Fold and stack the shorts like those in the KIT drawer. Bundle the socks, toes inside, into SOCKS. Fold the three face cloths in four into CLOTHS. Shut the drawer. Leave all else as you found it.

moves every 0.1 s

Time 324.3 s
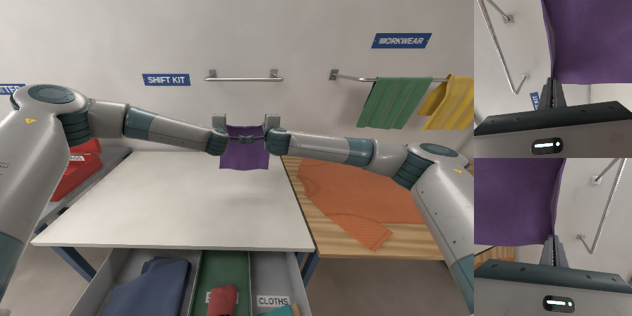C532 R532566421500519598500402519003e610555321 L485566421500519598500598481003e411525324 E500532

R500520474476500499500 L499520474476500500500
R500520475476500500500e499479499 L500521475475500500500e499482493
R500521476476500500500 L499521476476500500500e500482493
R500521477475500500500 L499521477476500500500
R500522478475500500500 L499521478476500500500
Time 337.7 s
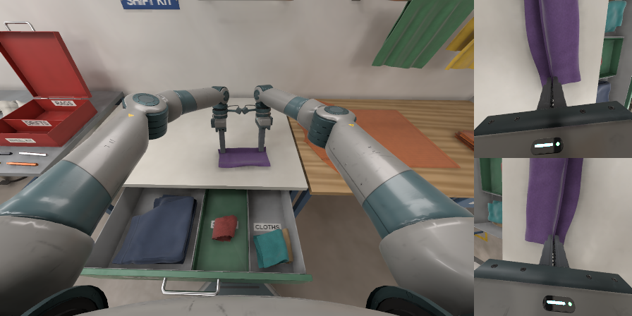C549 R531648388502594466494534594003e565570334 L483648384502594466507466406003e440562335 E500549

hold
L500499498
hold
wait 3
R500498501501500500513 L499498501501500500513
R500497504502500500529 L499497504502500500529
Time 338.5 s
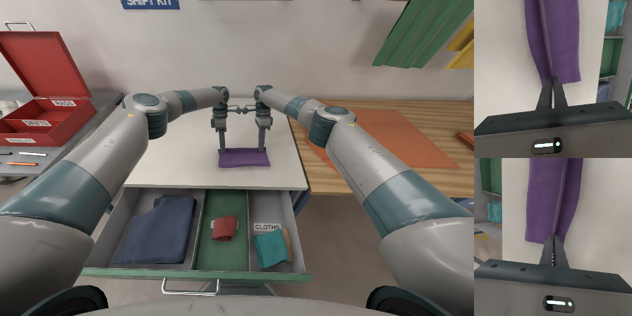C549 R531648388502594466494534594017e565570334 L483648385502594467506466406020e440562335 E500549

R500495506503500500500 L500495507
R500494507503500500505 L500494507503500500504
R501491508505500500500 L500492508505500501500
R500489508508500501504 L500489508508500501504
R500485508510500501500 L500485508510500501500e488480501
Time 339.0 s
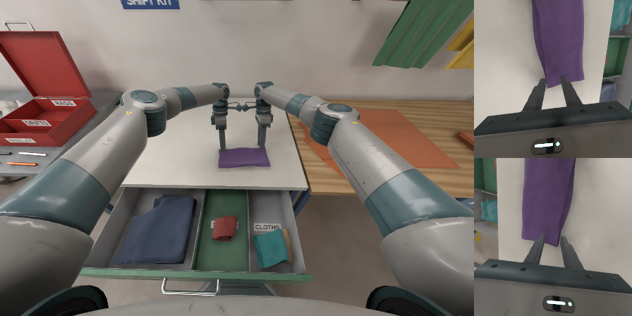C549 R531646391502596473494527596040e567568334 L483646388502596473507473404040e440560335 E500549

R500482508510500501504 L500481508511500500505
R500478507510500501500 L500478507511500500500
R501476505510500501509e523483499 L499477506510500500508
R502475502510500501500 L497475502509500500500
R506474498509500501508 L494474497509500501508
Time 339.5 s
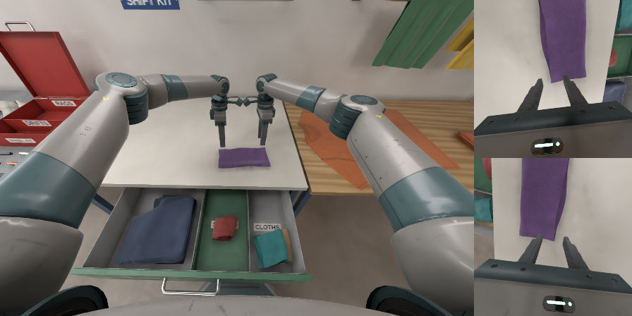C549 R531637394501599487493513599062e578562334 L482637391501599487507487401061e431549335 E500549

R510471492509500501500 L489471491509500501500
R515469487508500501508 L485469485508500501509
R520466482508500501500 L480466479508500500500e459466489
R521467480507500501500 L478467476507500500500
R516475483505500501500 L483475481505500500500
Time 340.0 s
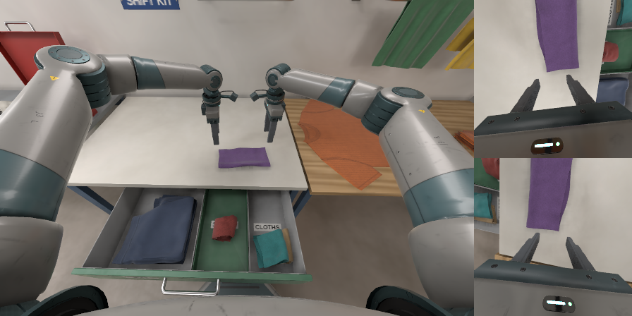C549 R538625389500600499493501600069e596555330 L476625385500600499507499400070e416536332 E500549

hold
hold
R501499499 L499499498
hold
L500498498
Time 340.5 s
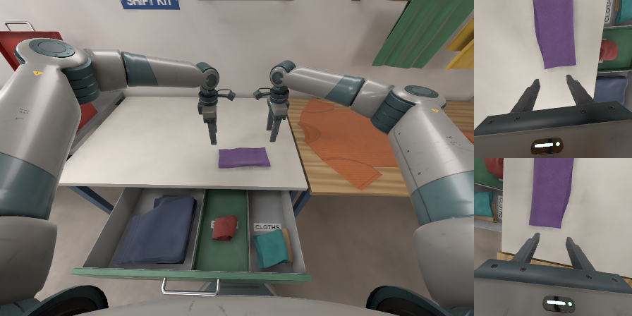C549 R539623388500600500493500600069e600553328 L474623384500600500507500400070e412533330 E500549

hold
hold
L500498500
hold
hold
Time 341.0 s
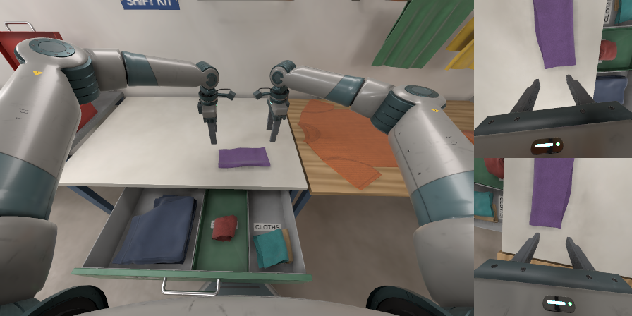C549 R539623388500600500493500600069e600553328 L474623384500600500507500400070e412533330 E500549

hold
R517496493504500500497 L505501497501492500500
R533493488507501500500 L511503496501485500503
R548490483509502500497 L517504495500479500500
R552489481510502501493e556494469 L520504494500477500500e518502505
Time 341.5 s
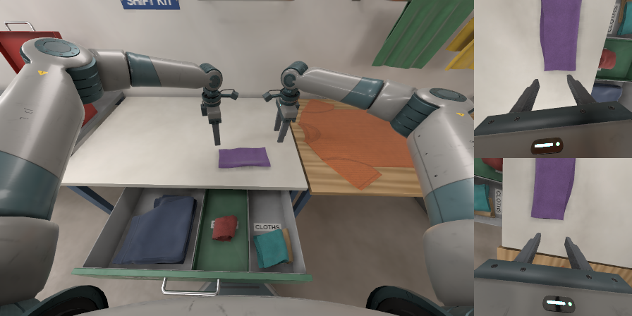C549 R549621385500600507494493600059e610553324 L478624383500600500522500403073e414533331 E500549

R553488481510502501500 L520505495500476500500e520501505
R552488481510502500497 L519506495500476500503
R552488481510502500500 L518506495500476500500
R552489481510502500497 L518506495500476500500
R553489481510502500500 L518506494500476500500
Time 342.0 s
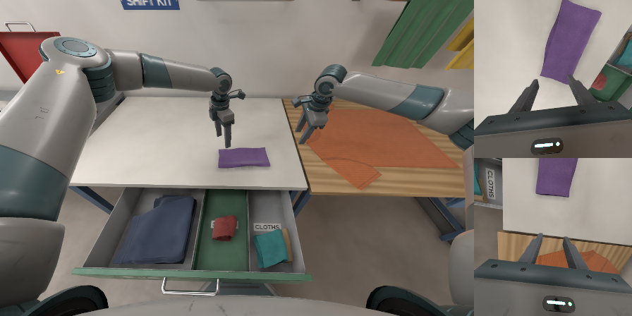C549 R570617378500598522497478598053e632551308 L485627382499600500553500415076e420533333 E500549

R553489480510502500496 L519505495501476499504
R552488480510502500500 L519505495501477499500e518501503
R549488481509502500500 L517505495500478499500
R535491486 L512503496500484500500
R519495492503501500500
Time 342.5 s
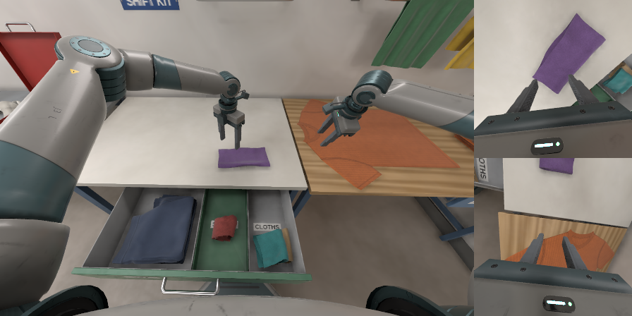C549 R588613371500594533500467594049e648551289 L492629380500600500575500433080e426532334 E500549

L501500499
R500498499
hold
hold
hold
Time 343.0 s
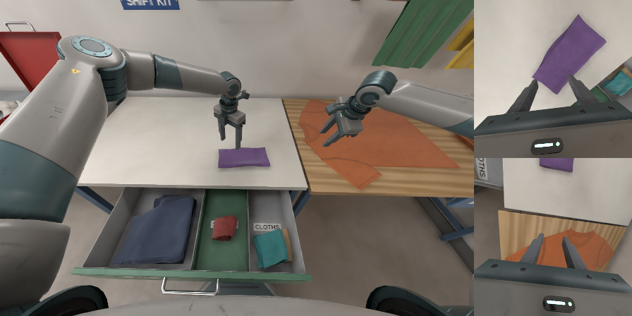C549 R590613371500594534500466594049e650551287 L493629380500600500577500436080e427532334 E500549

L500499499
R499499500
hold
hold
hold
hold
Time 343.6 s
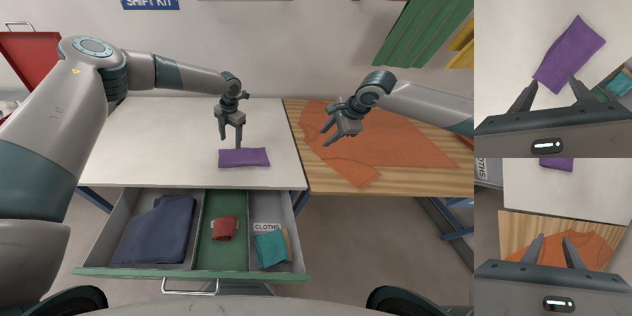C549 R590613371500594534500466594049e650551288 L493629380500600500576500436080e427532334 E500549

L506500497500493500500
L512501496500486500500
L517502495500480500500
L518504495500478500500
L518506495500477500500
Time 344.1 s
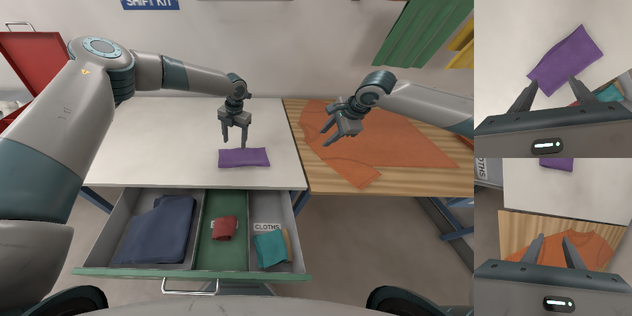C549 R590613371500594534500466594049e650551288 L498630379499600500588500453080e431533334 E500549

R498498499 L516507495500478499500e519503502
L514509495501478499500
L512510495501478500500
L510511496501477500500
L508512497500477500500
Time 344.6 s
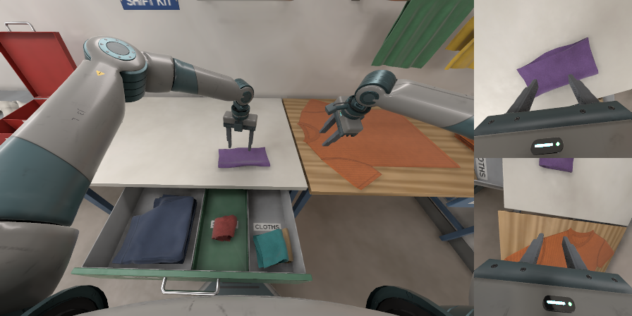C549 R590613371500594534500466594049e650551288 L504634378500600500599500483080e437533335 E500549

L506513498500478500500
L504514498500479500500
L501517498500485499500
L500519499e506513502
L499523499
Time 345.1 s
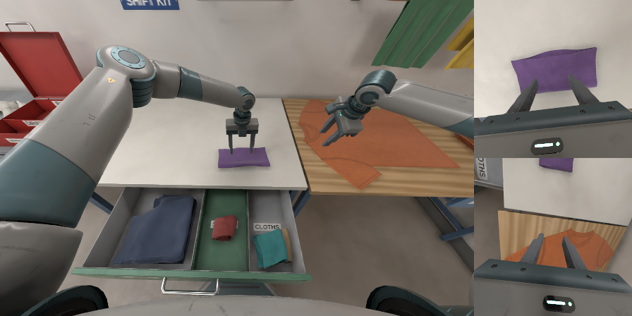C549 R590613371500594534500466594049e650551288 L505641377500600500600500505080e440537335 E500549

L499524499500499500500
L499519498
hold
hold
hold
hold
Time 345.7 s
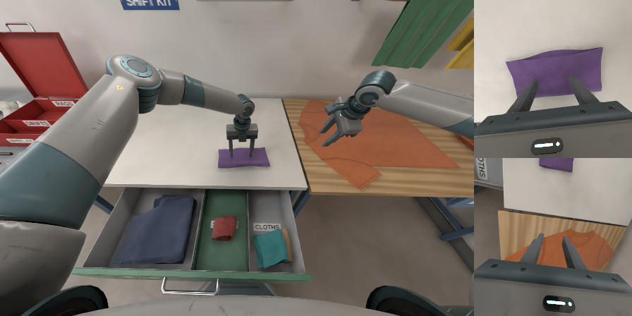C549 R590613371500594534500466594049e650551288 L505647377500600500600500506080e441541336 E500549

hold
hold
L499500500
hold
L499500499
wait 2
L499502499
L499505499
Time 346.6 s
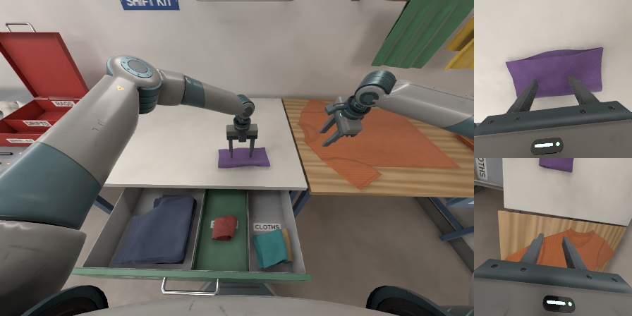C549 R590613371500594534500466594049e650551288 L505648377500600500600500506080e441542336 E500549

L499508499
L499508499
L499508499
L499508499
hold
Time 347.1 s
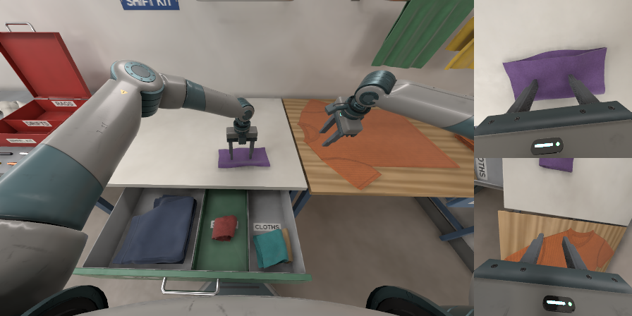C549 R590613371500594534500466594049e650551288 L505651377500600500600500506080e441544336 E500549

hold
hold
hold
L499502499500500500490
L499502499500500500490
L499502499500500500490
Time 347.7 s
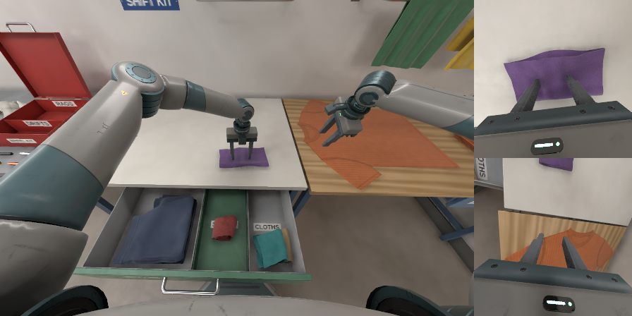C549 R590613371500594534500466594049e650551288 L505651378500600500600500506070e442545336 E500549

hold
L499502499500500500493
hold
hold
hold
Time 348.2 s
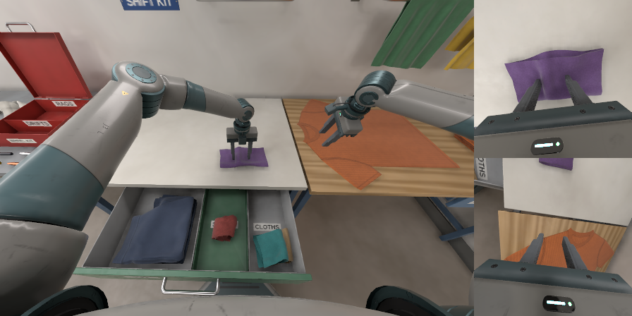C549 R590613371500594534500466594049e650551288 L505651378500600500600500506064e442545336 E500549

L499502498501500500492
hold
hold
hold
hold
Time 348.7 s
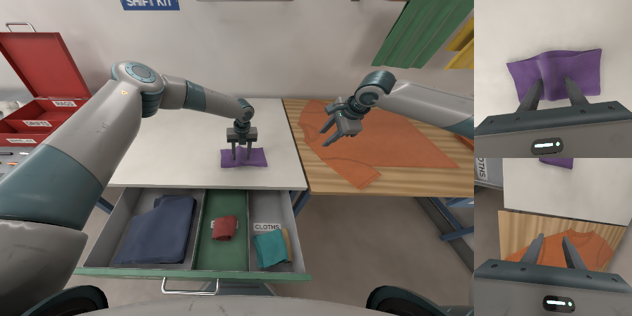C549 R590613371500594534500466594049e650551288 L505651378500600501600500506056e441544336 E500549

L499502498499500500492
hold
hold
hold
hold
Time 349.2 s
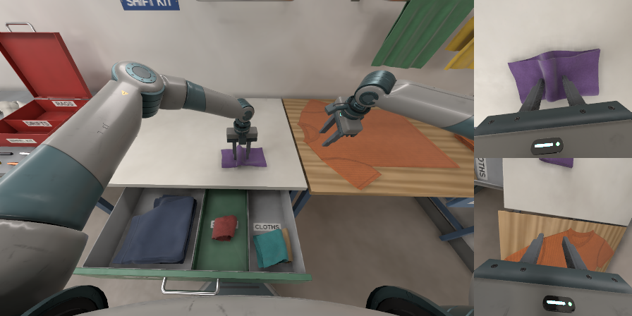C549 R590613371500594534500466594049e650551288 L505651378500600500600500506048e442544336 E500549

L499502498500500500492
hold
hold
hold
L498502498500500500492
hold
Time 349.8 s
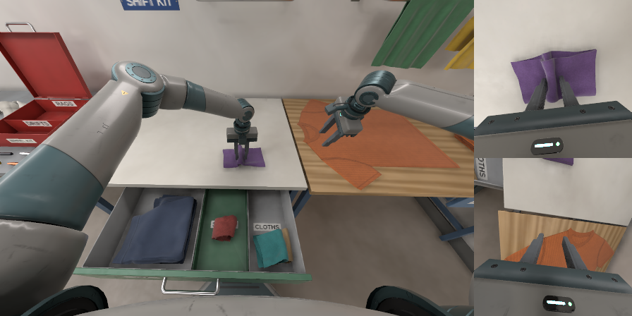C549 R590613371500594534500466594049e650551288 L505651378500600500600500506032e442544336 E500549

hold
hold
L498502499500500500492
hold
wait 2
L499502498500500500492
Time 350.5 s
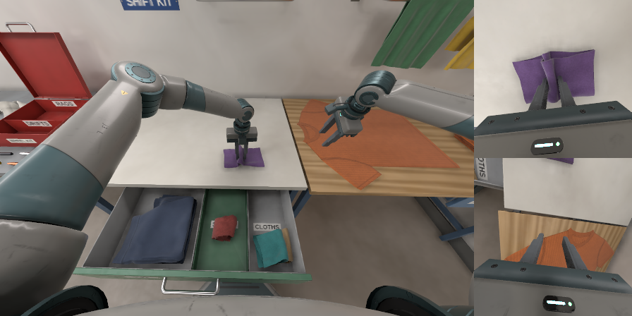C549 R590613371500594534500466594049e649551288 L505651378500600500600500506025e441544336 E500549

hold
hold
hold
L499502498500500500492
hold
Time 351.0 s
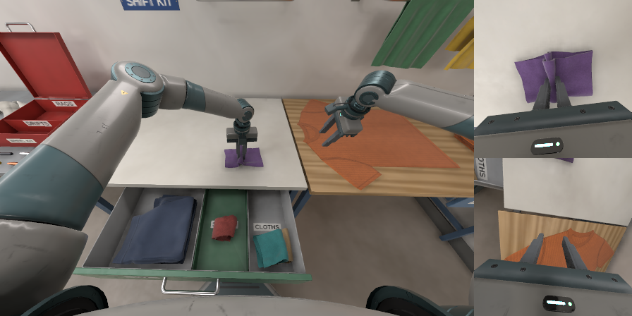C549 R590613371500594534500466594049e650551288 L505651378500600500600500506014e441544336 E500549

L499502498500500500493
L499502498500500500493
L499502498500501500494
L499502498500501500494
L499502499499500500494
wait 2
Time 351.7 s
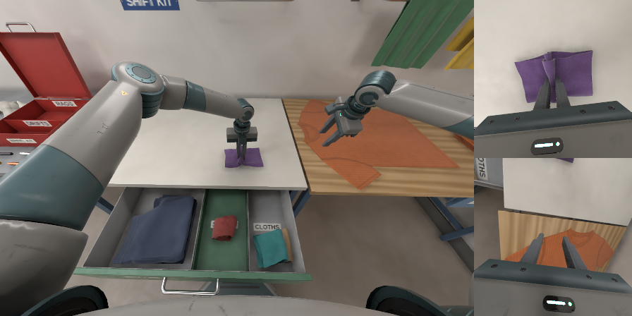C549 R590613371500594534500466594049e650551288 L505651378500600500600500506012e441545336 E500549

hold
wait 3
L499496498
L499489498e501492499
L499481498
L499476498
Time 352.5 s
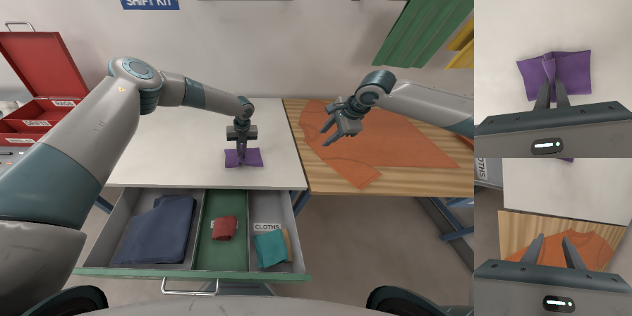C549 R590613371500594534500466594049e650551288 L505648377500600500600500506012e441542336 E500549

L500472498500501500500
L501472496500502500500
L504470494
L506469491500503500500
L510467489e506479497
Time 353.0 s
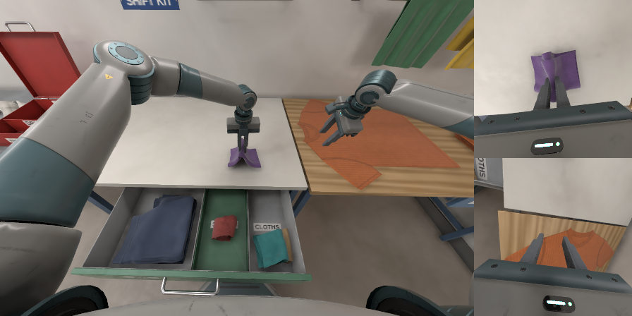C549 R590613371500594534500466594049e650551288 L507636376500600500600500504012e440535335 E500549

L512465486500503500500
L514464483500503501500
L515465483
L511474487
L506485492
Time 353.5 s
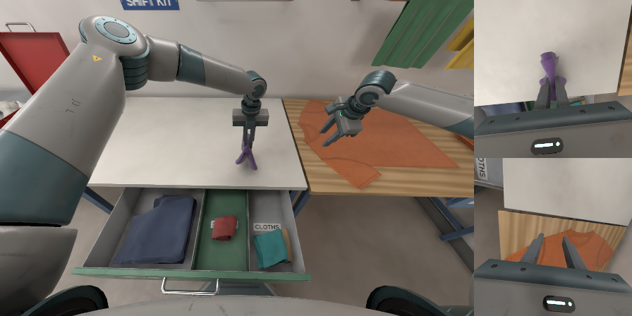C549 R590613371500594534500466594049e649551288 L512624370499600500600501501012e442525333 E500549

hold
hold
L499498499500501499500
hold
hold
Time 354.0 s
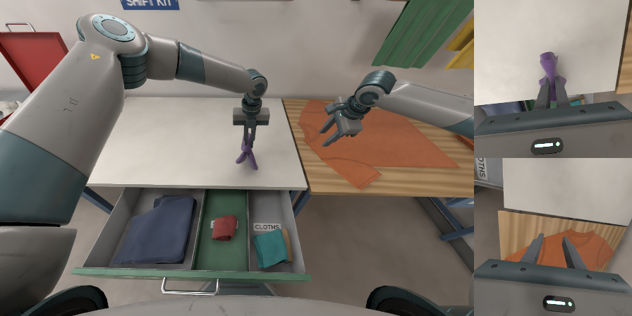C549 R590613371500594534500466594049e649551288 L513623370500600500600500500012e442525333 E500549

L499499499500500500500
hold
hold
hold
hold
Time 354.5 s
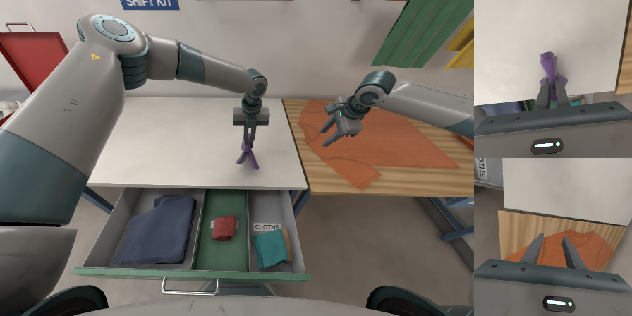C549 R590613371500594534500466594049e649551288 L513623370500600500600500500012e442525333 E500549

hold
L487499481
L475499463e473483495
L466499450
L463499445
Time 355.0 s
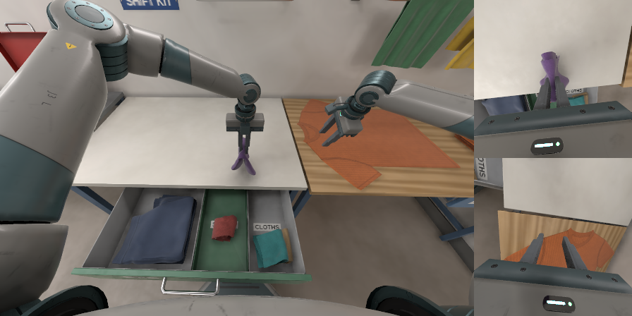C549 R590613371500594534500466594049e649551288 L506624360500600501600500500012e435520332 E500549

L465500446
L467501449e470484491
L469502452
L471501454
L472502456
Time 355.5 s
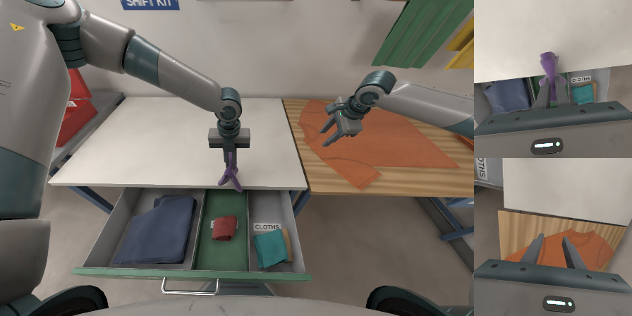C549 R590613371500594534500466594049e650551288 L493624340500600501600500500012e422513328 E500549

L475502458
L477503462e485493494
L479504464e488494495
L480509467500500501500e493497497
L481515467500500502500
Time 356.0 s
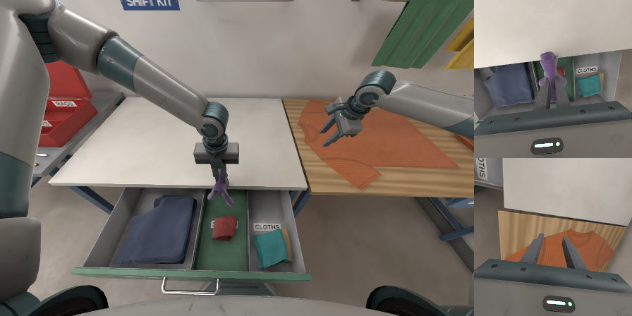C549 R590613371500594534500466594049e650551288 L485627326500600500600500500012e416509325 E500549

L482525469500500503500e500515506
L484533471499500503500e498534512
L486540476499500503500e500542515
L489542481500500503500e498550516
L493541488500500504500e502552515
